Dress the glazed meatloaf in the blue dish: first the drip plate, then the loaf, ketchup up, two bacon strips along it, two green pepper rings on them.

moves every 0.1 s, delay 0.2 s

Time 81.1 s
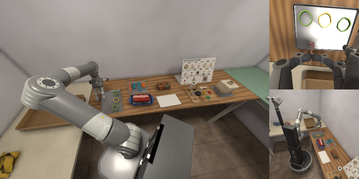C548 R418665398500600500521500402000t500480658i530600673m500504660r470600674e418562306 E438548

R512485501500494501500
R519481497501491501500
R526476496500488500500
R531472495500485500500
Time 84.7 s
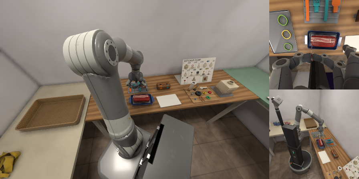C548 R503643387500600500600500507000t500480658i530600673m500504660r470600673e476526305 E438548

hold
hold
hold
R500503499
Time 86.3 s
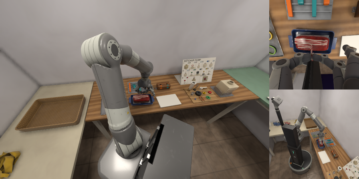C548 R524664388500600500600500506000t500480658i530600673m500504660r470600673e475535326 E438548

R517522500
R513519500
R511516501
R507511500
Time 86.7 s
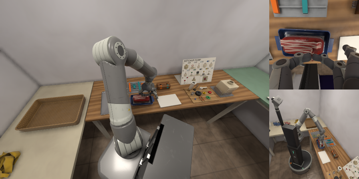C548 R532674388500600500600500506000t500480658i530600673m500504660r470600673e479540335 E438548

R505507500
hold
R501501500
hold
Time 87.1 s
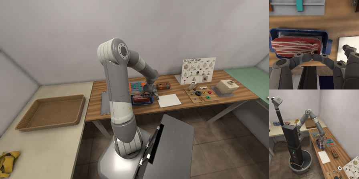C548 R534677388500600500600500506000t500480658i530600673m500504660r470600673e480542338 E438548

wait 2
R500499500t500502499i500507497m500501499r500506497
Rt500497500i500517490m500512500r500515491
R500498500t500493500i500517489m500519500r500516490
R499496500i500516489m500518500r500516489
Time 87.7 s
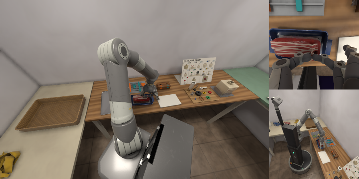C548 R534677388500600500600500506003t500480658i530607670m500506660r470606671e480542338 E438548

R499493499i500512491r500512490
R497488498501501500500m500505500r500508493
R493485497503502500500
R484486494506505499500r500503497
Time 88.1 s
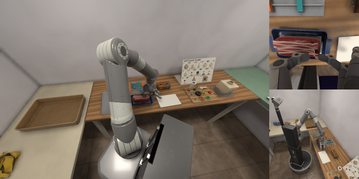C548 R533674388500600501600500505026t500474658i530624658m500524660r470621660e480540335 E438548

R476490491508507499500
R469496488510509499500r500503497
R464501486512512500500r500503497
R459503485510513501500
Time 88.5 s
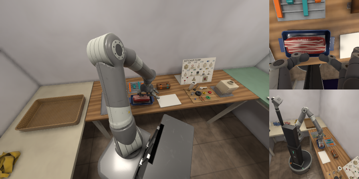C548 R524670385502599513600499495027t500473658i530623658m500524660r470620661e477532322 E438548

R457502485505513502500r500503497
R456502485500514503500r500503497e488494477
R455502485497514504500r500503497
R454502485495515505500r500503497
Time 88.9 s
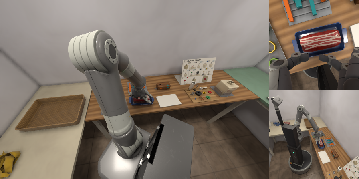C548 R505671378503598521597502475028t500473658i530623658m500524660r470618663e474527308 E438548

R453503485494515505500
R456505486496514502500e477504486
R460506487499513498500e475505484
R462509487502512495500r500506495e465509481
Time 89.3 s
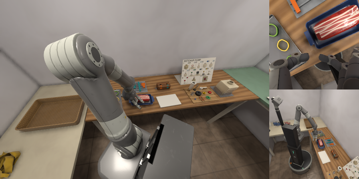C548 R485672371502599514588505453028t500473658i530623658m500524660r470616665e463528301 E438548

R463513488504512491500e455516478
R465516489505512489500e445525473
R467516490506511489500r500505496e442532470
R471517490506509490500r500505496e448533471
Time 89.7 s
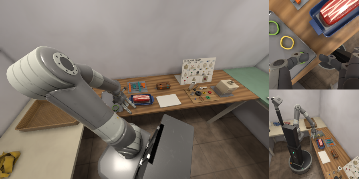C548 R469678366517597517578497438028t500473658i530623658m500524660r470618663e443536291 E438548

R477517491504507492500r500505496e456535474
R484514495502504495500r500504496e469529482
R490509497501502498500r500503497e484516492
R496505499e494505498
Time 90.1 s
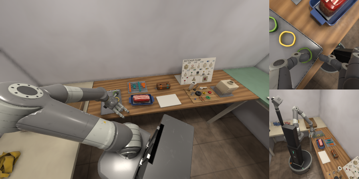C548 R459684363532592521570492429028t500473658i530623658m500524660r470622659e424551280 E438548

hold
R500501500
hold
Rt500501500
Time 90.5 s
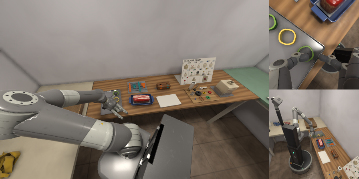C548 R458686362532592521570492429028t500473658i530623658m500524660r470624657e422552279 E438548

R500501500m500499500
R499503499t500503499i500499500m500496499r500498502
R499507499t500504500i500501499m500496500r500501500
R499512500t500502499m500497499r500499501
R499515500t500504498i500500499m500494497r500496503
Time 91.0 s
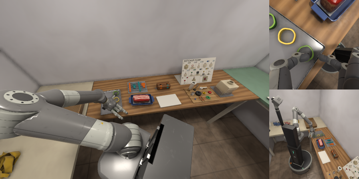C548 R458688362532592521570492429023t500475658i530620661m500522659r470624657e421553280 E438548

R499515500t500499500i500504497m500499500r500499500
R500511500t500502499i500501499m500496499r500501499
R500507500t500498501i500506495m500502502r500506494
R501503500t500502500i500503497m500498500r500505495
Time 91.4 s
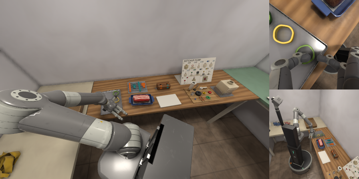C548 R457694362532592521570492429018t500477657i530620661m500518658r470618663e418556284 E438548

Rt500501501i500505496m500502502r500503497
Rm500502501
Rr500506494
Rt500501500m500500501
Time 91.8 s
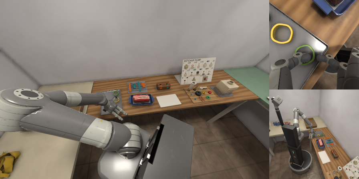C548 R458695362532592521570492429017t500478658i530623658m500519660r470618663e418556285 E438548

Rt500505500m500495500
Rm500495500
Rt500505500m500495500
Rt500504500m500495500
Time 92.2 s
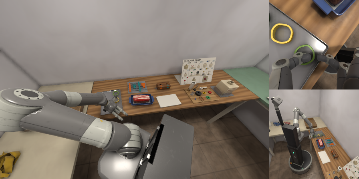C548 R458695362532592521570492429012t500481658i530625657m500516660r470619662e418556285 E438548

Rt500503500m500495500
Rt500503500m500495500
Rt500504500m500495500
Rt500504500m500496500
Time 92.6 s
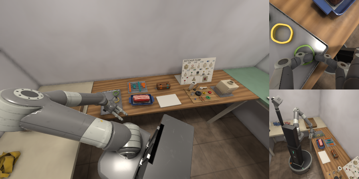C548 R458695362532592521570492429003t500485658i530625657m500511660r470619662e418556285 E438548

Rt500504500m500497500
Rt500500499m500499499
Rt500501498i500497503m500496497r500505496
Rt500502498i500493506m500494497r500501500
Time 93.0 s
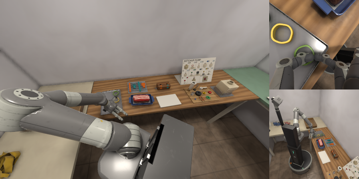C548 R458695362532592521570492429000t500487658i530625657m500509661r470619662e418556285 E438548

R500498500i500493506m500495497r500496503
R500494500i500493506r500493505
R500488500i500492506m500495497r500492506
R500483500t500503498i500492506r500492506
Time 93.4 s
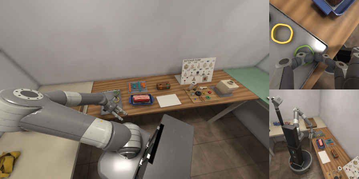C548 R458693362532592521570492429000t500487658i530618662m500508660r470616664e419556284 E438548

R500483500r500492505
R500487500i500494504
R500492500
Rr500496502
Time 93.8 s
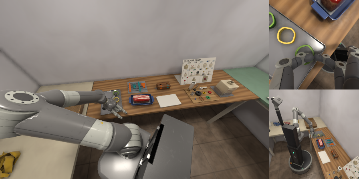C548 R458687362532593521570492429000t500487658i530610668m500508660r470607670e421553279 E438548

Ri500497502m500495498r500495503
hold
hold
R503498501
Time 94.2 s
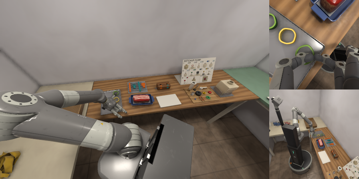C548 R458686362532592521570492429000t500487658i530606671m500508660r470602673e421553279 E438548

R507494503
R514488506
R521481509500501500500
R529477511
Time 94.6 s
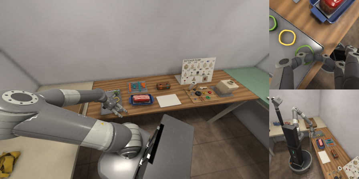C548 R461683363532592521570492429000t500487658i530606672m500508660r470601674e423551279 E438548

R537476514e521481513
R542480516e522482520
R545486518500501500500e519486526
R547491519e519490531
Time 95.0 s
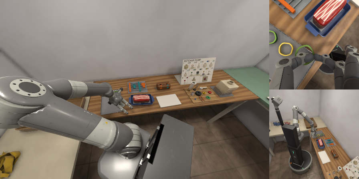C548 R476673369532593520569492428000t500487658i530606672m500508660r470601674e432543286 E438548

R548495519501501499500e521491534
R548496519501501499500
R545496518
R539498515500501499500
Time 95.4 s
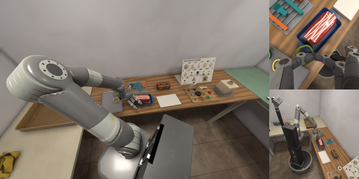C548 R497671377532593520568492427000t500487658i530606672m500508660r470601674e442538300 E438548

R531500512
R521502509
R512504504
R505503502
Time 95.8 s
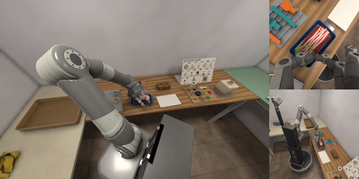C548 R511671383533592520568492427000t500487658i530606672m500508660r470601674e450537311 E438548

hold
hold
hold
R500504500
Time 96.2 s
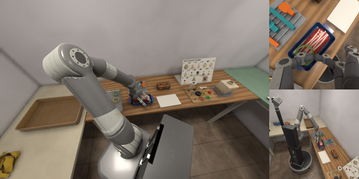C548 R512671384533592520568492427000t500487658i530606672m500508660r470601674e450537313 E438548

R500509500
R500513501
R500514501
R499511500
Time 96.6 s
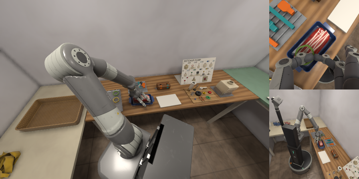C548 R512675384533592520568492427000t500487658i530606672m500508660r470601674e450539316 E438548

R499507500
R500504500
R500501500
hold
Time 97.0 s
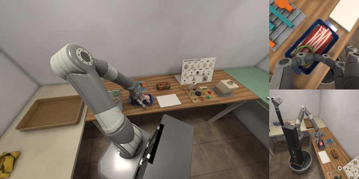C548 R512679384533592520568492427000t500487658i530606672m500508660r470601674e451540319 E438548

hold
Rm500496498r500499500
R500499500t500501499m500499499
Rt500499500m500501500r500501500
R500499500t500497500m500502500r500501500
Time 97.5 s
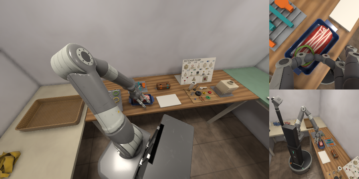C548 R512679384533592520568492427000t500487658i530606672m500508661r470600674e451540318 E438548

R500497500t500491501i500508495m500510500r500510494
R500494500t500492500i500512492m500512500r500514491
R498489501501499501500i500514489r500518487
R496484502501498502500i500510492m500505500r500514489
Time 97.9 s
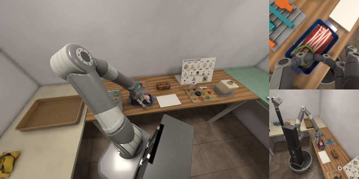C548 R512677384533592520568492427007t500482658i530610669m500513660r470605671e450539317 E438548

R492484504502495504500i500509492r500510492
R487486507503492505500i500509492
R483492510504489507500i500505496
R479497512505487509500i500505496r500501499
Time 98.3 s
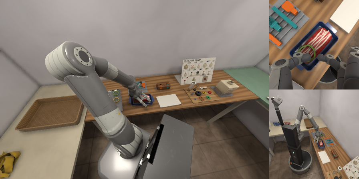C548 R509671386528593524572497431018t500478658i530620661m500520660r470623659e457533310 E438548

R478498512505487509500
R478498512505488508500e535491497
R475498513504487506500
R471499516503485504500
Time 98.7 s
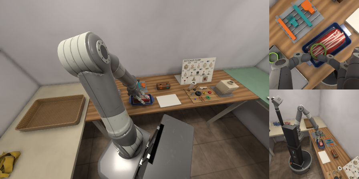C548 R500670391511593534583510445019t500478658i530624658m500520660r470624657e474528309 E438548

R468499519503483502500
R465500520502482499500
R462502520502482497500
R461504520501483496500
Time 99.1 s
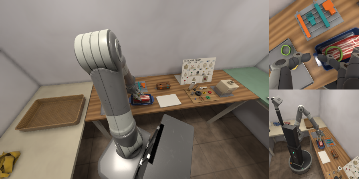C548 R487669398499592539593515467019t500478658i530623658m500520660r470624657e478528312 E438548

R464508519501484494500
R465513519500484493500
R467519518500485492500
R469523517500486491500
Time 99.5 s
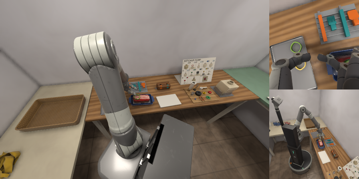C548 R470672407496592540599508492019t500478658i530623658m500520660r470624657e469533319 E438548

R473523514500489492500
R479521511500492494500
R486516508500494496500
R492511504500497498500
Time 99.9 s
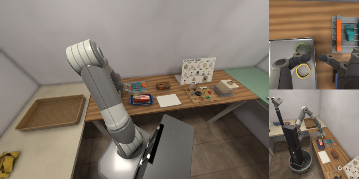C548 R458682414500592538599495511019t500478658i530623658m500520660r470624657e456542326 E438548

R496505502
R498502500
hold
hold
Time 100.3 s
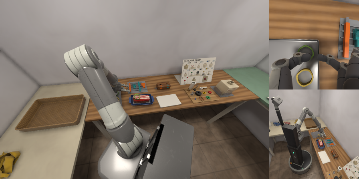C548 R454686416501592538599492515019t500478658i530623658m500520660r470624657e453544328 E438548

hold
R501502500
R501506500
R501511500
R501514499
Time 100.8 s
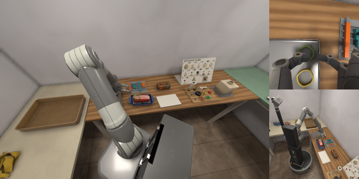C548 R454687416501592538599492515019t500478658i530623658m500520660r470624657e453545329 E438548

R500514499
R500513499
R500509499
R500505500
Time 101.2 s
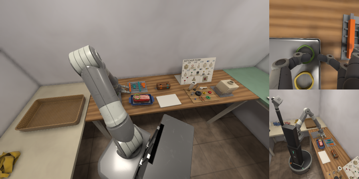C548 R455693415501592538599492515019t500478658i530623658m500520660r470624657e454548334 E438548

hold
R500500500
hold
hold
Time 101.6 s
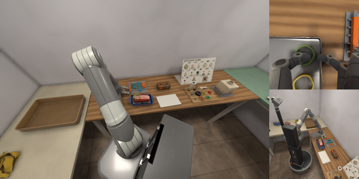C548 R455695415501592538599492515019t500478658i530623658m500520660r470624657e454548335 E438548

Rt500505500m500495500
hold
Rt500505500m500495500
Rt500504500m500495500
Rt500503500m500495500
Rt500503500m500495500
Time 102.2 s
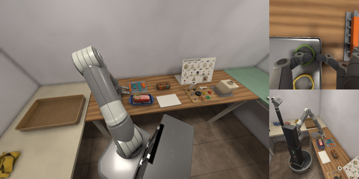C548 R455695415501592538599492515009t500482658i530623658m500515660r470624657e454548335 E438548

Rt500504500m500495500
Rt500504500m500495500
Rt500504500
Rt500500499m500499499
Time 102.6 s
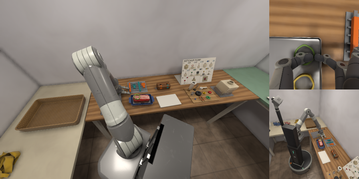C548 R455695415501592538599492515000t500486658i530623658m500509660r470624657e454548335 E438548

Rt500501498i500500499m500496497r500498502
R500500500t500502497i500496503m500494496r500493506
R500496500t500503498i500493505m500495497
R500491500i500494504r500492506
